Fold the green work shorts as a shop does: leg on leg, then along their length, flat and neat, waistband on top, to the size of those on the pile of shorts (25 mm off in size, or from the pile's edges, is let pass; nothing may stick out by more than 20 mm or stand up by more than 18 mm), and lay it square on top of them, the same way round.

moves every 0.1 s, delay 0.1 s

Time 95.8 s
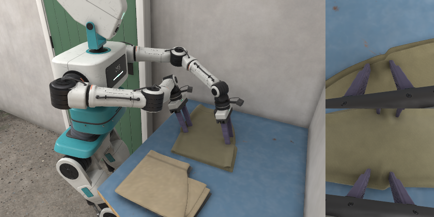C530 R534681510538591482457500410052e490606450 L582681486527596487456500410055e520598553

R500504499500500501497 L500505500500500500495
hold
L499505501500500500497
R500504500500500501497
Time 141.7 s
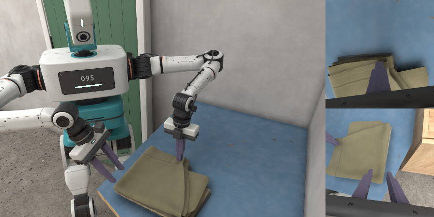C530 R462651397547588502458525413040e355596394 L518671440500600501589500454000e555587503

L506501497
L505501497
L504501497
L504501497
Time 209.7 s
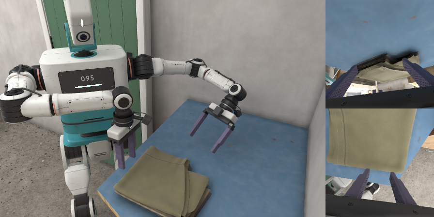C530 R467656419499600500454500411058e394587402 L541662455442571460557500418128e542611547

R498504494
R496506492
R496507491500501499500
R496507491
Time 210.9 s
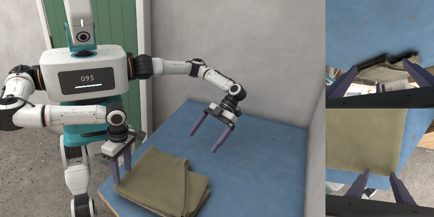C530 R463667411500600500453500412058e389592399 L541662455442571460557500418128e542611547

R500508500
R500507500
R500506501
hold
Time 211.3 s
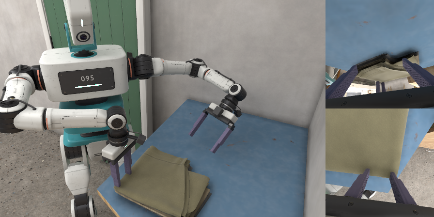C530 R463670411500600500453500412058e389594399 L541662455442571460557500418128e542611547

hold
hold
R500501500
R500504500
R500505500
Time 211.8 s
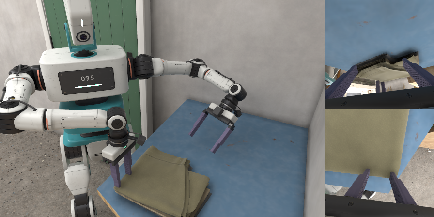C530 R463671411500600500453500412058e389594399 L541662455442571460557500418128e542611547

R500504500
R500504500
R500505500
R500505500
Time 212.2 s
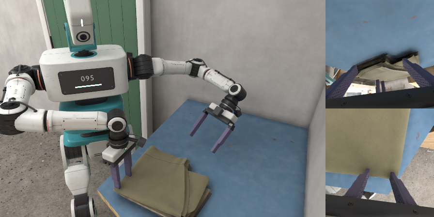C530 R463672411500600500453500412058e389595399 L540662455442571460557500418128e542611547

R500505500
R500506501
R500506501
R500507501
hold
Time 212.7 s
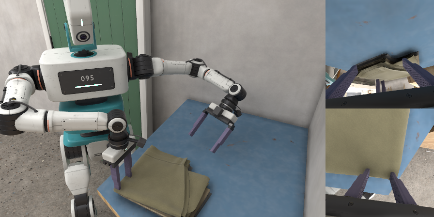C530 R463673410500600499453499412058e389595399 L540662455442571460557500418128e542611547

R500507502
hold
hold
hold
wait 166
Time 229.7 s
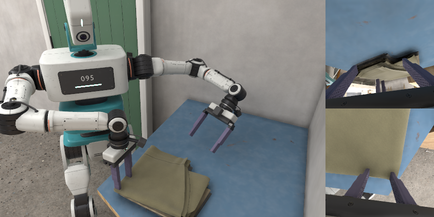C530 R463673411500600499453499412058e390595399 L540662455442571460557500418128e542611547

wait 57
R499504501
R499501501
R499498500
R499494500502500500503
R499490500
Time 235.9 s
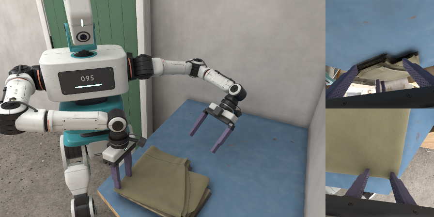C530 R463672411500600500453500412058e389595399 L541662455442571460557500418128e542611547

R499488500
R500487500
R500485500
R501484500
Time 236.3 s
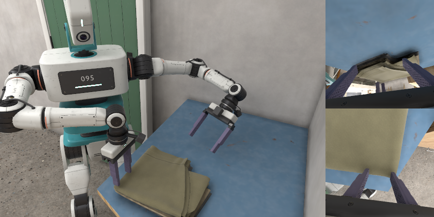C530 R463666411500600501453501412061e389592399 L541662455442571460557500418128e542611547

R503482500500499500511
R504480500500499499500
R505478500499500497512
R506476500498500496500
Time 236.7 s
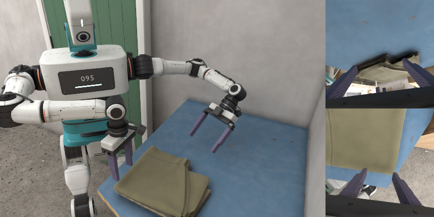C530 R464657411502600501454501411082e388587399 L541662455442571460557500418128e542611547

R507476500498500496511
R509475499498500496500
R510476499498500497511
R511476499498500497500
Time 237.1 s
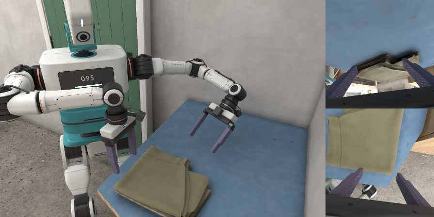C530 R468646411508600497454501411105e389582400 L541662455442571460557500418128e542611547

R511478499498500496506
R511479499
R511481499499500498505
R512483499499500497500
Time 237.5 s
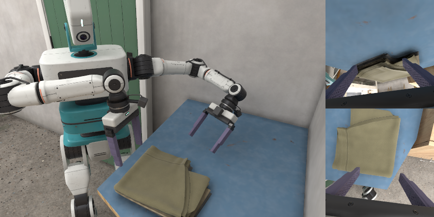C530 R472636410512599495454501411117e391577402 L540662455442571460557500418128e542611547

R511485499499500497505
R510486498499500498500
R509488498499500498503
R509489499499500498500
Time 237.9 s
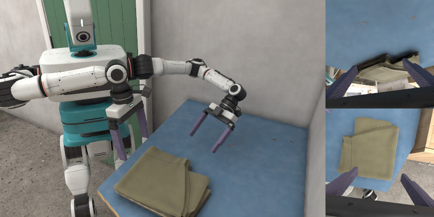C530 R477630410516599494454502411125e393575404 L541662455442571460557500418128e542611547

R508490499499500498503
R507491498
R506493498499500499500
R504496500
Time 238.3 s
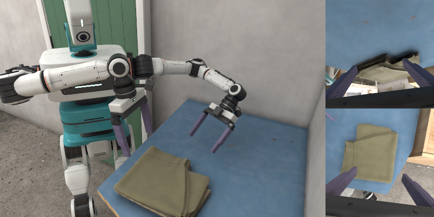C530 R481625409518598493454502411128e395573405 L541662455442571460557500418128e542611547

hold
hold
hold
L500496499501499499500
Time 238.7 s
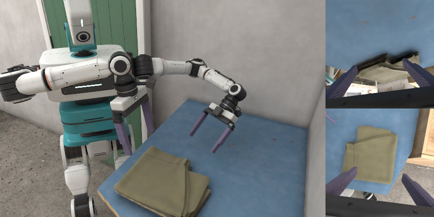C530 R481625409518598492454501411128e396572406 L541662455442571460557500418128e542611547

L501492498503498498500
L501489497504498497500
L502487496503498496500
L502486496504497496500
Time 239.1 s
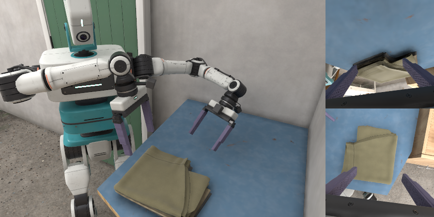C530 R481625409518598492454501411128e396572406 L541657454447575461559501420128e542610546

L502485495504496496500
L502483495504496495500
L502482495505496495500
L502481494506496495500
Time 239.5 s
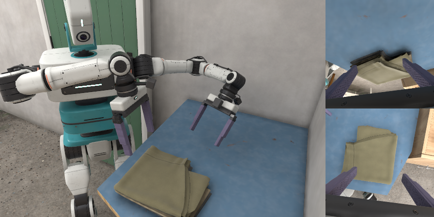C530 R481625409518598492454501411128e396572406 L542650452455581464565502424128e544607544

L503481494506496494500
L503481494505496494500
L503480494505496494500
L503480494505496494500
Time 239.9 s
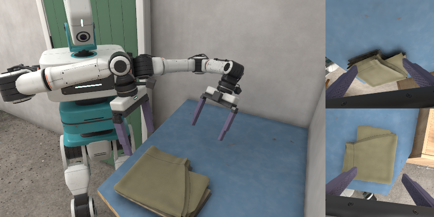C530 R481625409518598492454501411128e396572406 L543642449463587468569502428128e546604541

L502480494506495495500
L502481494506496495500
L503482494505496495500
L502483495504496495500
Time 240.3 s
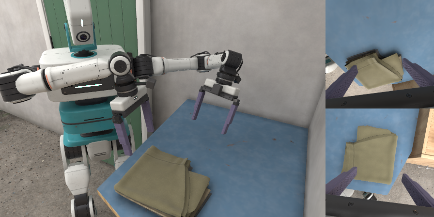C530 R481625409518598492454501411128e396572406 L545632446474593474575502434128e551598532

L502484495504497495500
L502486496504497496500
L502487496504497496500
L502489497503498496500
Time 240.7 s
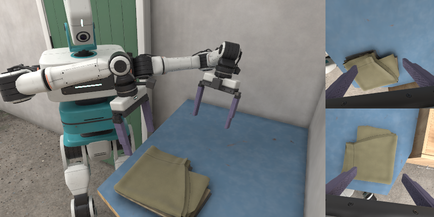C530 R481625409518598492454501411128e396572406 L546626444482596479578501438128e553594526

L501490497503498497500
hold
L500499499
hold
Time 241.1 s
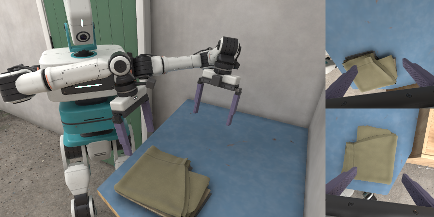C530 R481625409518598492454501411128e396572406 L546623444485597481579501439128e553592523

L500500500
hold
hold
hold
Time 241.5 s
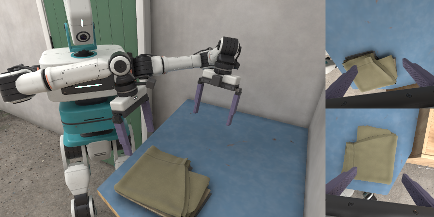C530 R481625409518598492454501411128e396572406 L546623444485597481579501439128e553592523

hold
hold
hold
hold
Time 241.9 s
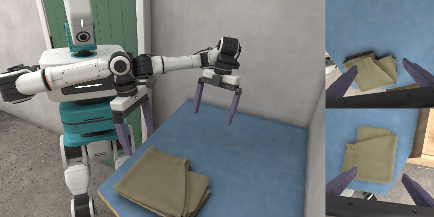C530 R481625409518598492454501411128e396572406 L546623444485597481579501439128e553592523

done
